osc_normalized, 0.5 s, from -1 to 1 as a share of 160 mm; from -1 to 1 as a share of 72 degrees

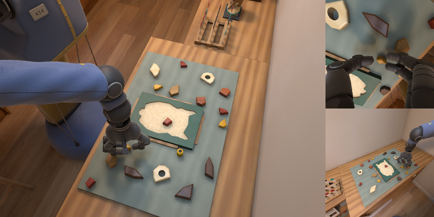R 686 -295 53, 0 1 -100, -83 -56 0, 29, tips 0 -26 159, 15 25 161, -15 25 160. Base. Camera 980 -578 893, -26 49 -83, 88 47 0

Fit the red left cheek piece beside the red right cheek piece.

[-0.220, -0.534, -0.006, 0.003, 0.000, 0.612, 0.62, 0.000, 0.000, 0.000, 0.000, 0.000, 0.000, 0.000, 0.000, 0.000, 0.000, 0.000, 0.000]
